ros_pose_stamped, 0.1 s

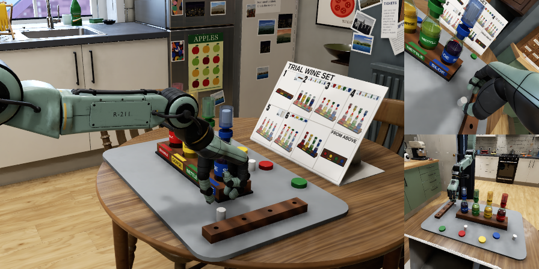R 461 -358 85, 0 0 -100, 71 -71 0, 36, tips 19 28 149, 31 84 150, 9 84 150, -13 48 80. Base. Camera -453 -532 576, 91 22 -35, 23 -97 0
pose: {position: {x: 0.4607, y: -0.3578, z: 0.0851}, orientation: {x: -0.923, y: -0.384, z: -0.001, w: 0.001}}
gripper: {position: 0.0362}
thumb: {thumb_x: 0.0192, thumb_y: 0.0284, thumb_z: 0.1486}
index: {index_x: 0.0310, index_y: 0.0837, index_z: 0.1503}
middle: {middle_x: 0.0085, middle_y: 0.0838, middle_z: 0.1499}
ring: {ring_x: -0.0134, ring_y: 0.0484, ring_z: 0.0797}
base: {forward: 0.0000, left: 0.0000, turn_left: 0.000}

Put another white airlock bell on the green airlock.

pose: {position: {x: 0.4609, y: -0.3589, z: 0.0820}, orientation: {x: -0.924, y: -0.383, z: 0.000, w: 0.000}}
gripper: {position: 0.0360}
thumb: {thumb_x: 0.0194, thumb_y: 0.0289, thumb_z: 0.1485}
index: {index_x: 0.0310, index_y: 0.0832, index_z: 0.1503}
middle: {middle_x: 0.0085, middle_y: 0.0834, middle_z: 0.1498}
ring: {ring_x: -0.0134, ring_y: 0.0485, ring_z: 0.0790}
